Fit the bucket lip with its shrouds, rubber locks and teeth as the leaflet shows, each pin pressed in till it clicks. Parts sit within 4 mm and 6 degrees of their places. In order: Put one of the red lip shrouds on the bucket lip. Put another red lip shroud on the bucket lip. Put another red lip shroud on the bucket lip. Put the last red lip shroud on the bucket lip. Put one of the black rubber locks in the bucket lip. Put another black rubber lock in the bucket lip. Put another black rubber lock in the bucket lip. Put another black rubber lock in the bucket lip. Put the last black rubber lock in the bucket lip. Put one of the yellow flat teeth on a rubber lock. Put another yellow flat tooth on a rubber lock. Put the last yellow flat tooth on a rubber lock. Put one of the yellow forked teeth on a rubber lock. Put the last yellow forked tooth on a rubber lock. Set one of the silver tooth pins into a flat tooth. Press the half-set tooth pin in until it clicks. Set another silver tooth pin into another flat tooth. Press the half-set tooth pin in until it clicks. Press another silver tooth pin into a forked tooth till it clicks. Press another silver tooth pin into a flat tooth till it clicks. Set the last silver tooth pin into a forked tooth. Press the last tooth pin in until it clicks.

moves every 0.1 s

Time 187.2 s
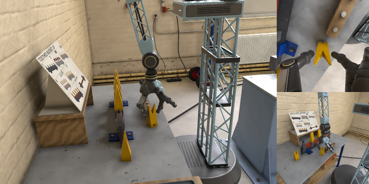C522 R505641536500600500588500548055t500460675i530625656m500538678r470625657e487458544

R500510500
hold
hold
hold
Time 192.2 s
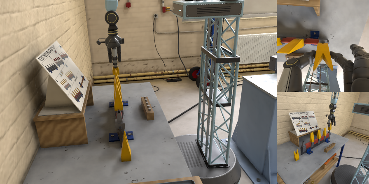C522 R454597625500600500490500600035t500469675i530595676m500528678r470596676e474414625

R501505500502500500500
R501505499502500500500
R500504499
R501503500
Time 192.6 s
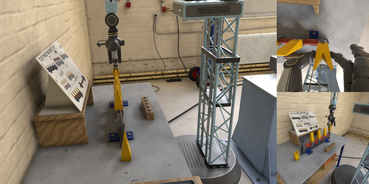C522 R454600624500600502490498600035t500469675i530595676m500528678r470596676e472416622

R501505500
R500508500
R500512500
R500513500
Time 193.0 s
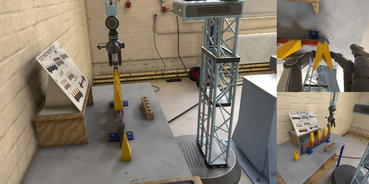C522 R455605625500600502490498600035t500469675i530595676m500528678r470596676e470420621

R500513500
R500512500
R501511500
R501508500
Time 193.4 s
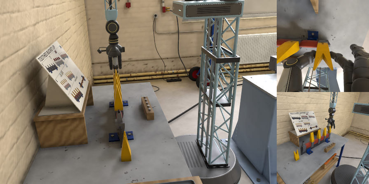C522 R455610624500600502490498600035t500469675i530595676m500528678r470596676e467426621

R501505500
R500502500
hold
R500499500
